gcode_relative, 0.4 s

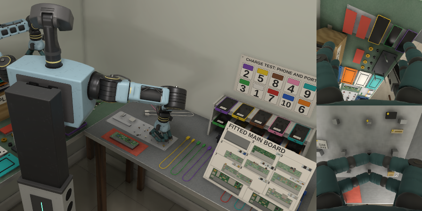R 374 -402 857, -8 3 -100, -34 -94 0, 0, tips 19 -7 109, 19 7 109, -19 6 108, -19 -6 108. L 418 319 1177, 0 0 -100, 0 -100 0, 112, tips 19 66 131, 19 -66 131, -19 -66 131, -19 66 131. Base. Camera -1015 -670 1982, 83 18 -53, 25 -96 7

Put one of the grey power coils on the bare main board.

T1 G91 G1 X-0.2 Y0.6 Z5.4
